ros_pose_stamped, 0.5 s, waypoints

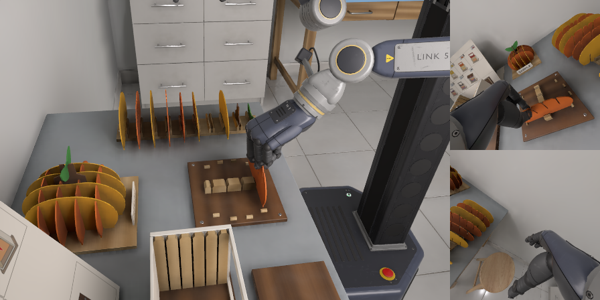R 501 -137 252, 0 0 -100, 100 0 0, 96, tips 15 -12 123, 21 106 124, 4 106 125, -13 107 122, -28 104 102. L 405 341 89, 7 -4 -100, -98 -20 -6, 0, tips 15 -39 124, 17 -51 125, 6 -45 64, -10 -42 57, -22 -41 52. Base. Camera 530 898 539, -8 -80 -60, -100 8 3
right_pose: {position: {x: 0.5009, y: -0.1373, z: 0.2523}, orientation: {x: -0.707, y: -0.707, z: 0.001, w: 0.000}}
right_gripper: {position: 0.0960}
right_thumb: {thumb_x: 0.0149, thumb_y: -0.0121, thumb_z: 0.1231}
right_index: {index_x: 0.0211, index_y: 0.1056, index_z: 0.1242}
right_middle: {middle_x: 0.0040, middle_y: 0.1063, middle_z: 0.1253}
right_ring: {ring_x: -0.0125, ring_y: 0.1067, ring_z: 0.1216}
right_little: {little_x: -0.0281, little_y: 0.1044, little_z: 0.1022}
left_pose: {position: {x: 0.4046, y: 0.3406, z: 0.0886}, orientation: {x: -0.772, y: 0.634, z: -0.038, w: 0.007}}
left_gripper: {position: 0.0000}
left_thumb: {thumb_x: 0.0154, thumb_y: -0.0386, thumb_z: 0.1243}
left_index: {index_x: 0.0170, index_y: -0.0508, index_z: 0.1254}
left_middle: {middle_x: 0.0063, middle_y: -0.0449, middle_z: 0.0640}
left_ring: {ring_x: -0.0103, ring_y: -0.0420, ring_z: 0.0570}
left_little: {little_x: -0.0218, little_y: -0.0411, little_z: 0.0520}
base: {forward: 0.0000, left: 0.0000, turn_left: 0.000}

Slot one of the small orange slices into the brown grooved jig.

right_pose: {position: {x: 0.5004, y: -0.1380, z: 0.2519}, orientation: {x: -0.707, y: -0.707, z: 0.000, w: 0.000}}
right_thumb: {thumb_x: 0.0149, thumb_y: -0.0120, thumb_z: 0.1231}
left_pose: {position: {x: 0.4045, y: 0.3406, z: 0.0831}, orientation: {x: -0.775, y: 0.631, z: -0.045, w: 0.010}}
left_thumb: {thumb_x: 0.0167, thumb_y: -0.0454, thumb_z: 0.1224}
left_index: {index_x: 0.0173, index_y: -0.0472, index_z: 0.1245}
left_middle: {middle_x: 0.0063, middle_y: -0.0449, middle_z: 0.0639}
left_ring: {ring_x: -0.0104, ring_y: -0.0422, ring_z: 0.0567}
left_little: {little_x: -0.0213, little_y: -0.0407, little_z: 0.0523}
base: {forward: -0.0002, left: -0.0001, turn_left: 0.000}
